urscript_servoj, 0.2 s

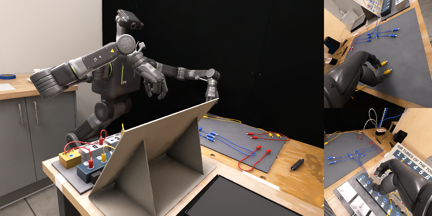R joints 81 73 -47 118 90 -80 39, 431 -274 1088, -4 25 -97, 98 18 1, 28, tips 15 25 124, 23 68 125, 6 68 125, -10 40 66, -21 39 60. L joints 75 52 -64 84 102 -72 -43, 530 240 924, 0 0 -100, -34 94 0, 28, tips 15 -25 124, 24 -68 126, 6 -68 125, -10 -40 66, -21 -39 60. Torso joints 259. Base. Camera 812 -956 1292, -43 85 -32, 88 47 8
servoj([1.4126, 1.2720, -0.8207, 2.0521, 1.5745, -1.4018, 0.6806]) # right
rq_move(181) # right
set_thumb([0.015, 0.025, 0.124]) # right
set_index([0.023, 0.068, 0.125]) # right
set_middle([0.006, 0.068, 0.125]) # right
set_ring([-0.010, 0.040, 0.066]) # right
set_little([-0.021, 0.039, 0.060]) # right
servoj([1.3143, 0.9079, -1.1226, 1.4730, 1.7852, -1.2546, -0.7589]) # left
rq_move(181) # left
set_thumb([0.015, -0.025, 0.124]) # left
set_index([0.024, -0.068, 0.126]) # left
set_middle([0.006, -0.068, 0.125]) # left
set_ring([-0.010, -0.040, 0.066]) # left
set_little([-0.021, -0.039, 0.060]) # left
set_torso([0.259])
set_base([0.000, 0.000, 0.0000])

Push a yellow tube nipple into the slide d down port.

rq_move(178) # right
set_index([0.023, 0.069, 0.125]) # right
set_ring([-0.011, 0.040, 0.066]) # right
set_little([-0.021, 0.039, 0.059]) # right
servoj([1.2508, 0.9214, -1.1239, 1.5025, 1.7779, -1.2036, -0.7889]) # left
set_index([0.023, -0.068, 0.126]) # left
set_middle([0.006, -0.067, 0.125]) # left
set_base([0.000, 0.000, 0.0003])
